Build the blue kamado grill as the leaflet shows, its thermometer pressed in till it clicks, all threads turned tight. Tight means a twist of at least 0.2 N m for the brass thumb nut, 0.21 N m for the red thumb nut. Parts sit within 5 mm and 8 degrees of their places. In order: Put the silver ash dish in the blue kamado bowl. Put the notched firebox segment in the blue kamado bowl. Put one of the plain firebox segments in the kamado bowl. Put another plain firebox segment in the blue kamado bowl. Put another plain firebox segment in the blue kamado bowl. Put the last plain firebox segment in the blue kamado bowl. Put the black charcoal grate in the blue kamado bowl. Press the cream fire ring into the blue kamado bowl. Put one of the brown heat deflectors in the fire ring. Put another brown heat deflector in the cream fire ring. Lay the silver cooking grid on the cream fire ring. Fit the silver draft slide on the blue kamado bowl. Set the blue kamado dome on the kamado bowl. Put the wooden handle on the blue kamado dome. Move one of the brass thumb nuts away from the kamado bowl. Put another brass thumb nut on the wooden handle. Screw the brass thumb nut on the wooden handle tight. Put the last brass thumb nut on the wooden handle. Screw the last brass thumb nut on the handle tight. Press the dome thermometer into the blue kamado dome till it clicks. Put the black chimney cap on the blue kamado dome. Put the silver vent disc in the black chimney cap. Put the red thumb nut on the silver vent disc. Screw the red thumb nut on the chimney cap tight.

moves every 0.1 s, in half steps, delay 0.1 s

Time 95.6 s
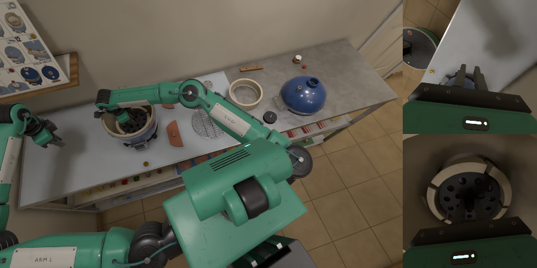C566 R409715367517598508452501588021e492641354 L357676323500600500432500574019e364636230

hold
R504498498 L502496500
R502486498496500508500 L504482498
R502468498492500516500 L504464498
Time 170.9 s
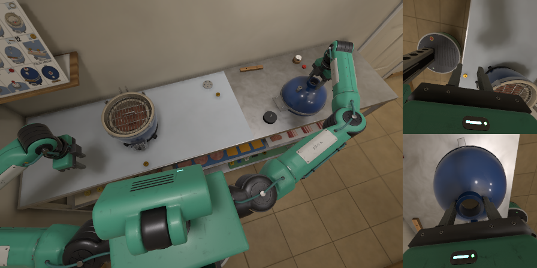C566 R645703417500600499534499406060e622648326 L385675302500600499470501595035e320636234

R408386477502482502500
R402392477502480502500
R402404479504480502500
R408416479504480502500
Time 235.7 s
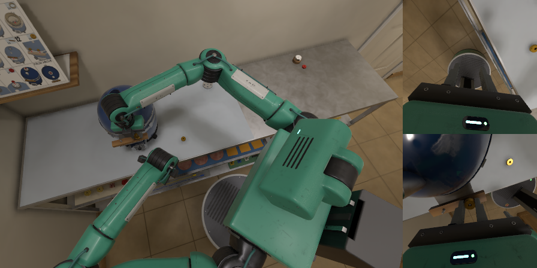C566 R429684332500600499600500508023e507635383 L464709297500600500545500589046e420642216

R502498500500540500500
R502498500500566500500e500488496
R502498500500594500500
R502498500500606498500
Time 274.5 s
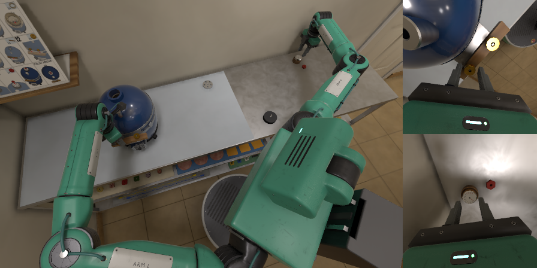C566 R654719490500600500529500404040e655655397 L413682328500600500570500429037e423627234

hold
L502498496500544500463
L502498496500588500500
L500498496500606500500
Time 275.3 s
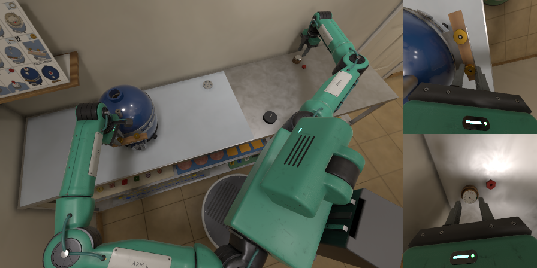C566 R653719490500600500529500404040e655655397 L413682328499600500477500403024e422631234

L500498494500606498500
L500498494500606500500
L500498494500608500500e500504504
L500498494498608500500
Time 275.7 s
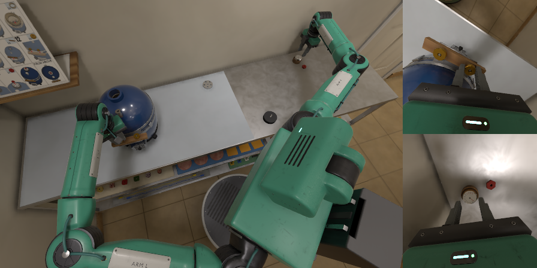C566 R654719490500600500529500404040e655655397 L413682328499600501414500448024e422634234

L500498494498606500500
L500498494498606498500
L500498492500608498500
L498498492500608500500
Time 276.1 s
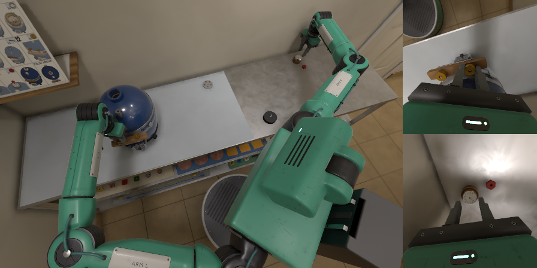C566 R654719490500600500529500404040e655655397 L413682328499600500401499515024e422636234

L498498492498606500500
L498498494498606500500
L498498494498606500500
L498498494500606500500
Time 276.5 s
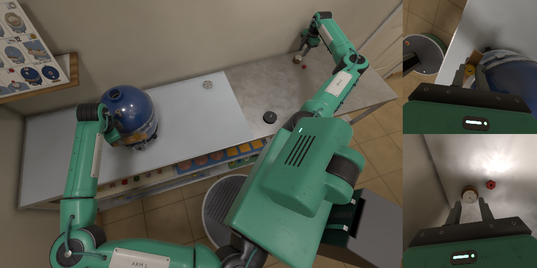C566 R654719490500600500529500404040e655655397 L413682328499600501450499587024e421638234

L498498494500608500500
L498498494498608500500e500502508
L498498494498606500500
L498498494498606500500
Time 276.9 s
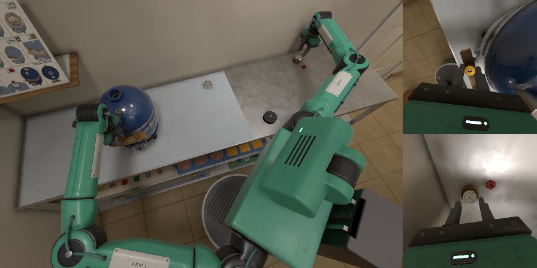C566 R654719490500600500529500404040e655655397 L413682328499600501527499596024e421640234

L498498494498608500500
L498498494498608500500
L498498494498598500500
L498498496498562500500
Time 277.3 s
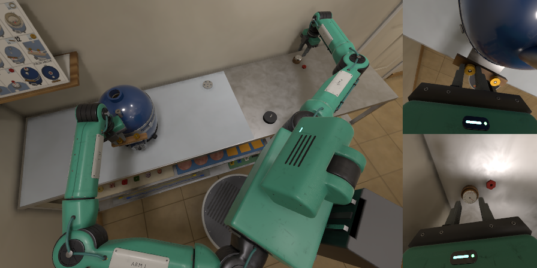C566 R653719490500600500529500404040e655654397 L413682328500600501587500548024e421641234

L498498496500524500500
hold
hold
L498498496500456500513
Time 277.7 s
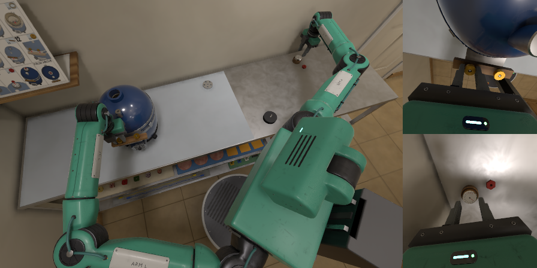C566 R654719490500600500529500404040e655654397 L413682328500600500595500531024e421641235

L498498496500412502500e502490506
L500498496500394502500
L502498498502394500500
L502498498502396500500
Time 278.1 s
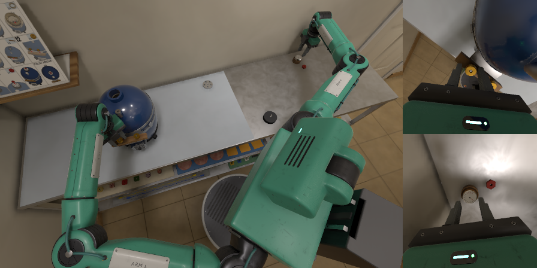C566 R653719490500600500529500404040e655655397 L413683328499600500561500580037e421640235

L500498498500396500500
L500498498500396500500e502490506
L500498498500394500500
L502498496500394502500
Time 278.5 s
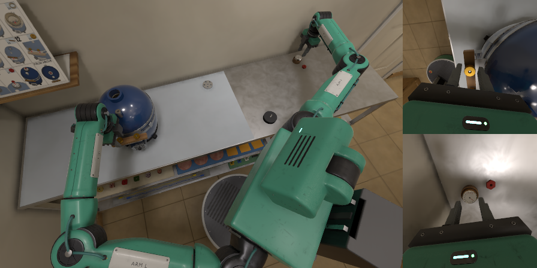C566 R653719490500600500529500404040e655655397 L412683328500600500488500599037e421639235

L502498496500396502500
L500498496502396502500
L500498498502396500500e502490504
L502498498502396500500
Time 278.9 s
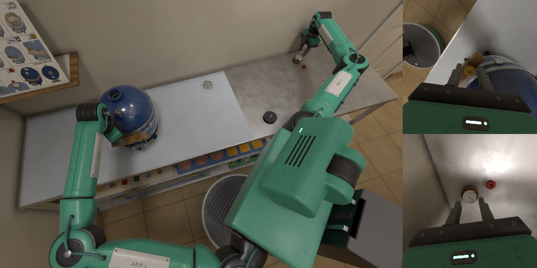C566 R653719490500600500529500404040e655655397 L412683328499600500421499562037e421638235

L502498498500394500500
L500498496500394500500
L500498496500396502500
L500498496500396502500e504484502
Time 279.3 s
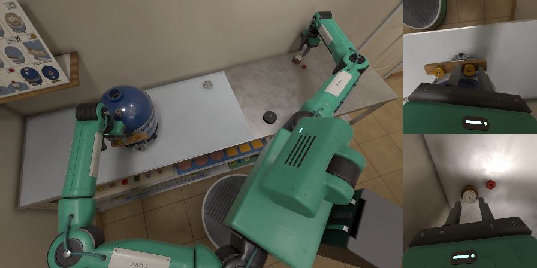C566 R654719490500600500529500404040e655655397 L412682328500600500400500498037e422636234

L502498498502396500500
L502498498502396500500
L502498498500396500500
L500498498500394500500
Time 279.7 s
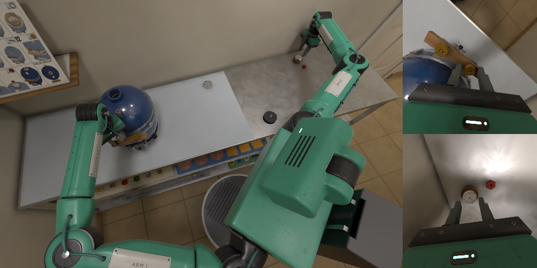C566 R654719490500600500529500404040e655655397 L413683328500600500437500423037e422633234

L500498498500394502500
L500498496500396502500
L502498496500396500500
L502498498500396500500e504486506
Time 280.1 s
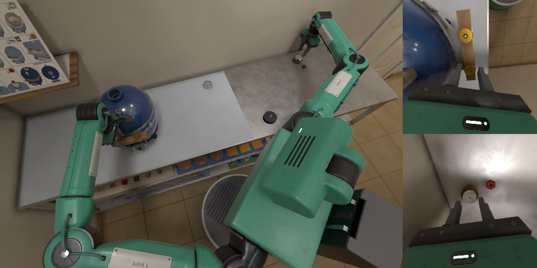C566 R654719490500600500529500404040e655655397 L412682328499600500509500400037e422631234

L500498498500402500500
L500498498500438500500
hold
hold
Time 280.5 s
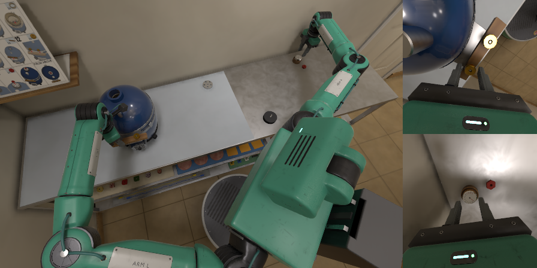C566 R654719490500600500529500404040e655655397 L412682328500600500561500421037e423629234

hold
L502498496500546500463
L502498496500592500500
L500500496502612500500
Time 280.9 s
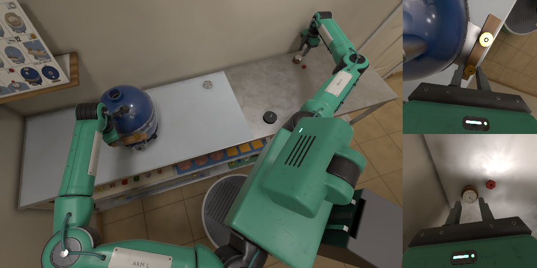C566 R653719490500600500529500404040e655655397 L412682328500600500551500414029e423629234

L500500496502614500500
L500500496500612500500
L500500496500612500500e500504506
L500500496500614500500
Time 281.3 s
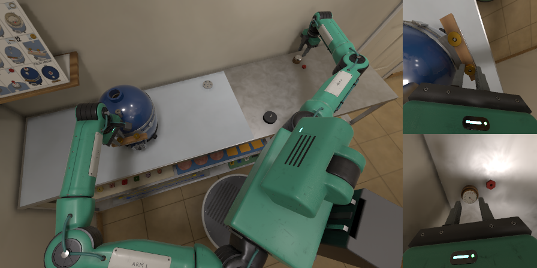C566 R654719490500600500529500404040e655655397 L413682328499600500461500408025e422632234

L500500496500614500500
L500498496500612500500
L500498496498612500500
L500498496498614500500
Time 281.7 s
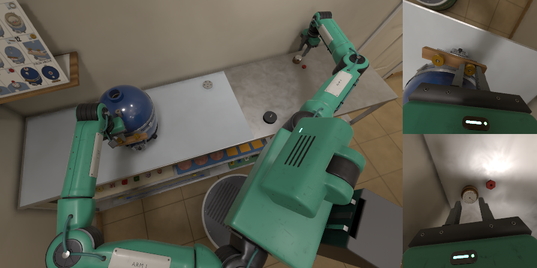C566 R654719490500600500529500404040e655655397 L413682328499600501405499468025e422634234

L500498496500614500500
L498498496500612498500
L498498494500612498500
L498498496500612500500
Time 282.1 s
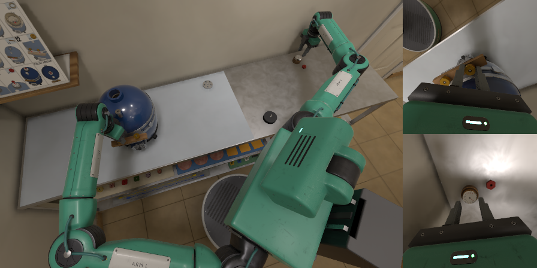C566 R654719490500600500529500404040e655655397 L413682328499600501413499549025e421637234

L498498496498612500500
L498498496498614500500
L500498496500614500500e500502506
L500498496498612500500
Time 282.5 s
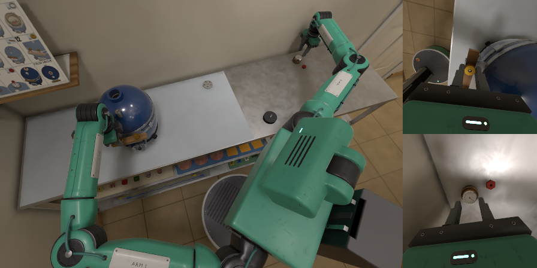C566 R654719490500600500529500404040e655655397 L413682328499600501478499598025e421639235

L498498496498612500500
L498498496498614500500
L498498496498614500500
L500498496498612500500
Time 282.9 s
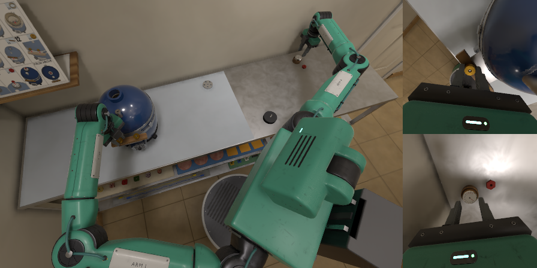C566 R654719490500600500529500404040e655655397 L413682328499600501549500587025e421640235

L500498496498604500500
L500498496500566500500
L500498496500526500500
hold
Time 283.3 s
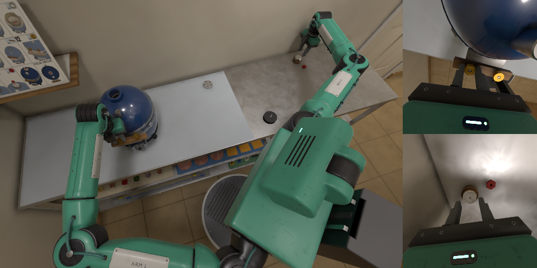C566 R653719490500600500529500404040e655655397 L413682328499600501594500534025e421641235

hold
L500498496500456500512
L500500498500412500500e502490506
L500500498500396500500
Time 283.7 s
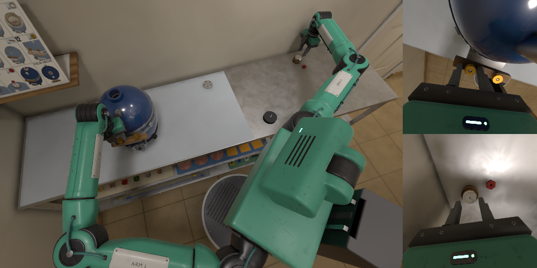C566 R653719490500600500529500404040e655655397 L412683328500600500585500553037e421641235

L502498498500396500500
L502498498500396500500
L500498498500396502500
L500500498500396502500
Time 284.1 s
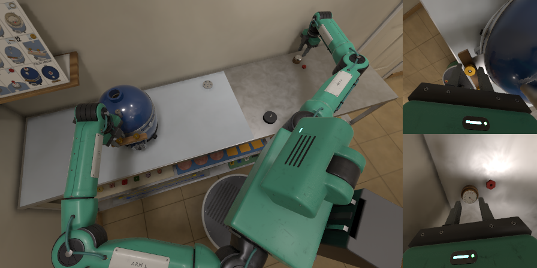C566 R653719490500600500529500404040e655655397 L412683328500600500524500597037e421640235

L502498496502396500500
L502498496502396500500e502488500
L500498496500396500500
L500498498500396500500
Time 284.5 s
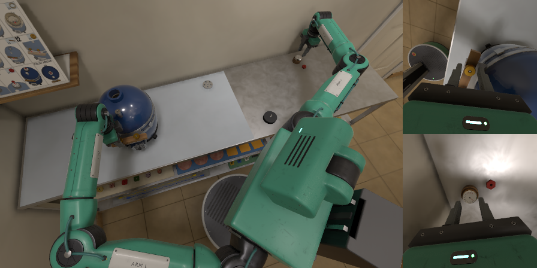C566 R653719490500600500529500404040e655655397 L412683328499600500449499586037e421638234

L500500498500396502500
L500498498500396502500
L502498498502396500500
L502498496502394500500
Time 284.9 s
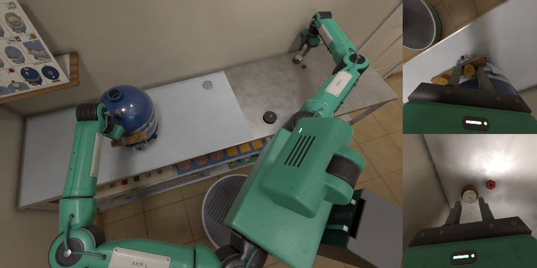C566 R653719490500600500529500404040e655655397 L412683328499600500404499526037e421637235

L502498496500394502500
L500498498500396502500e504484506
L502498498500396500500
L502498498502396500500
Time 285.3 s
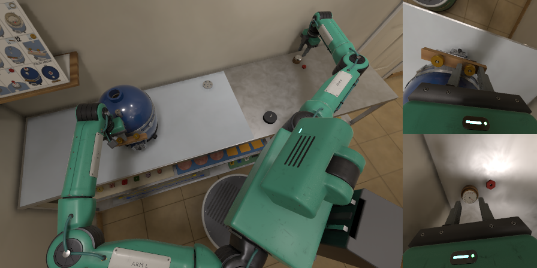C566 R653719490500600500529500404040e655655397 L412683328499600500413499451037e422635234

L500498496500396500500
L500498496500396500500
L500498498500396500500
L502498498500396502500
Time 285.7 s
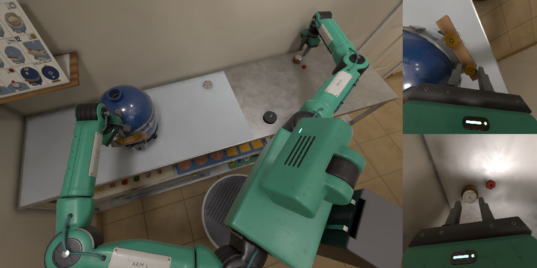C566 R653719490500600500529500404040e655655397 L412683328500600500472500404037e422633234

L502498498500396502500e504484504
L502498498500396500500
L500498496502402500500
L500500496500438500500
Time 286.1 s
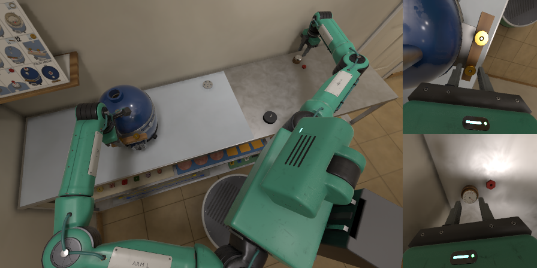C566 R654719490500600500529500404040e655655397 L412683328500600500547500412037e423630234

L500498496500478500500
hold
hold
L502498498500546500463
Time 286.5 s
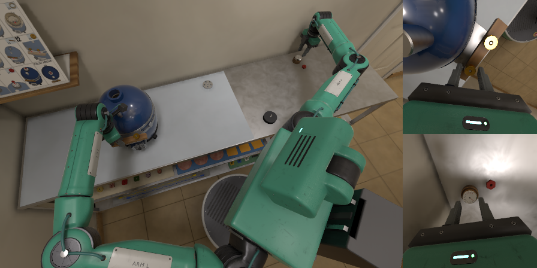C566 R653719490500600500529500404040e655655397 L412683328500600500562500422037e423629234

L502498498500594500500
L500498498500612500500
L500498498500612500500
L500498498500612500500
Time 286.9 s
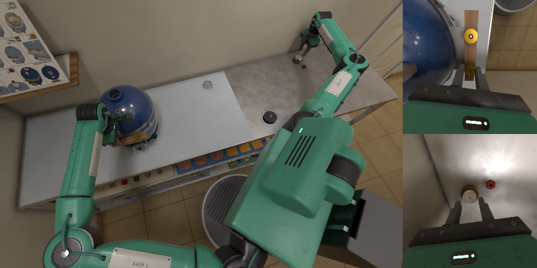C566 R653719490500600500529500404040e655655397 L412683328499600500502500400024e422631234

L500498498500614500500e500506502
L500498498500614498500
L500498498500612498500
L500498498500612500500
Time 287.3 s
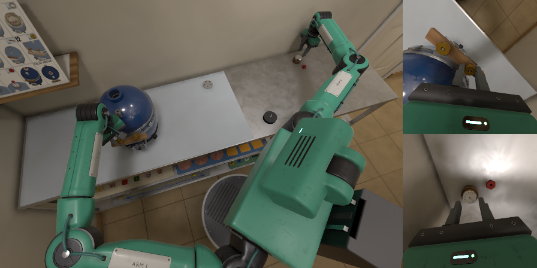C566 R654719490500600500529500404040e655655397 L412683328500600500427500431024e422633234

L500498498500614500500
L500498498500614500500
L500498498500612498500
L500498498500612498500
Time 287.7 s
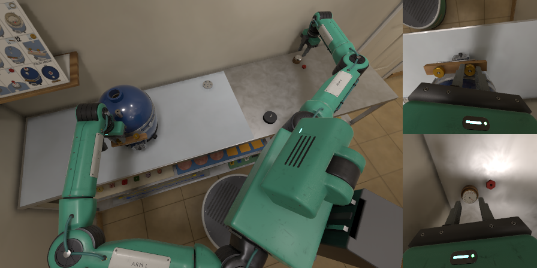C566 R653719490500600500529500404040e655655397 L412683328499600500400499508024e422636235

L500498498500614498500
L500498498500614498500e500506506
L500498498500612498500
L500498496500612498500
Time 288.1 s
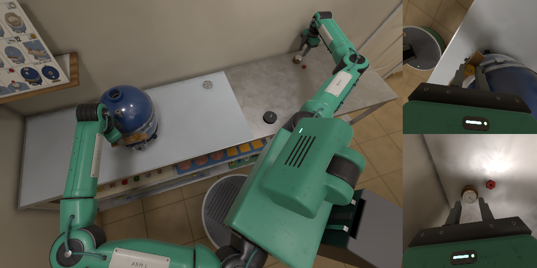C566 R654719490500600500529500404040e655655397 L412683328499600500439499580024e421638235

L500498496500614500500
L500498496500614500500
L500498496500612500500
L500498496498612500500
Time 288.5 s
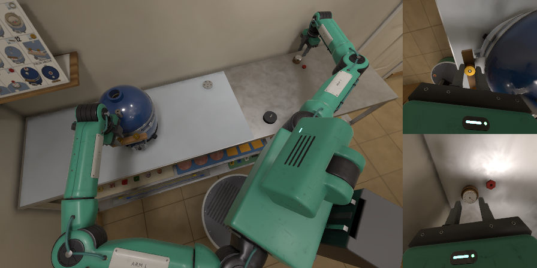C566 R654719490500600500529500404040e655655397 L412683328499600501519499598024e421640235

L500498496498614500500e502498506
L500498496498614500500
L500498496500606500500
L500498496500566500500
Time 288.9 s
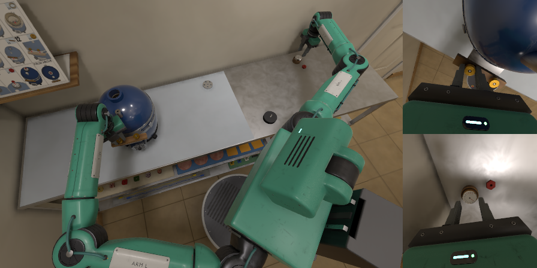C566 R654719490500600500529500404040e655655397 L413683328499600501585500552024e421640235

L500498496500524500500
hold
hold
L500498496500454500513
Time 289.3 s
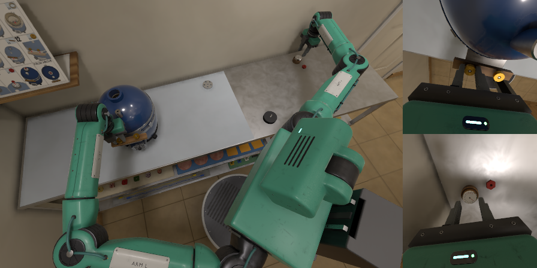C566 R654719490500600500529500404040e655655397 L413683328499600501594500534024e421641235

L500498496500408500500
L500498498500388500500
L500500498500388500500
L502500498500388500500
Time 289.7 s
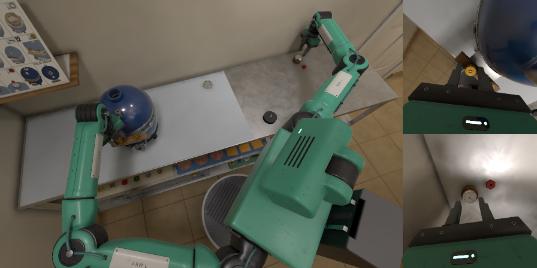C566 R653719490500600500529500404040e655655397 L412683328499600500563500578037e421641235

L502498498500388502500e502488502
L500498498500388502500
L500498496502388500500
L502500496502388500500
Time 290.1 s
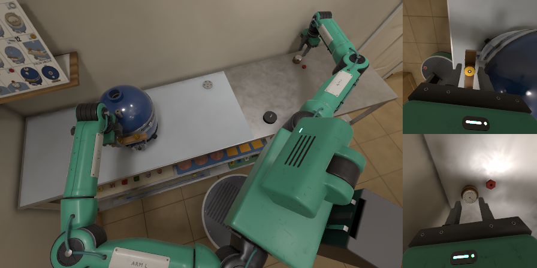C566 R653719490500600500529500404040e655655397 L412683328499600500475500597037e421639235

L502498498500388500500
L502496498500388500500
L500498498500388502500e504484502
L500498496500388502500
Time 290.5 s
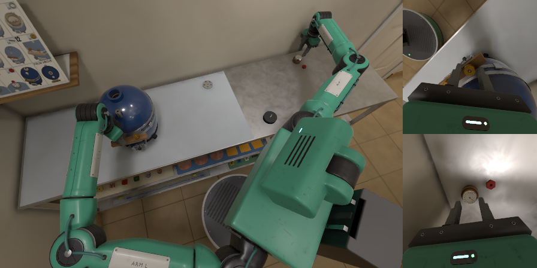C566 R653719490500600500529500404040e655655397 L412683328500600500412500547037e421638235

L500498496500388502500
L502498496502388500500
L502498498502388500500
L500498498500388500500
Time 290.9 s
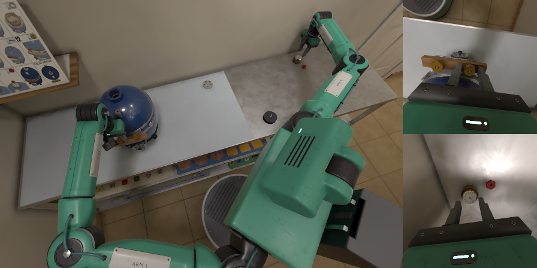C566 R654719490500600500529500404040e655655397 L412683328500600500406500466037e422635234

L500498498500388502500
L502498498500388502500
L502498496500388500500e504482504
L500498496500388500500
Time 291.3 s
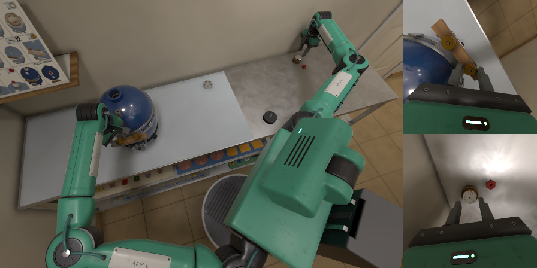C566 R654719490500600500529500404040e655655397 L412683328499600500462500408037e422634234

L500498498500388502500
L502498498500388502500
L502498498502396500500
L502498498502434500500
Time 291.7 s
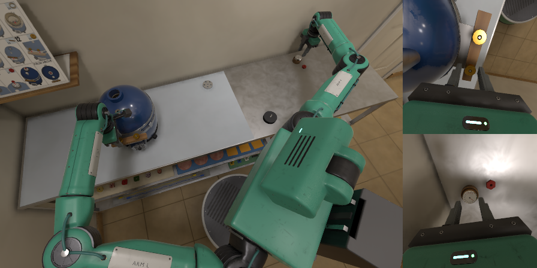C566 R653719490500600500529500404040e655655397 L412683328499600500533500406037e423630235

L500498496500476500500
L500498496500496500500
hold
hold
L500498498500546500463
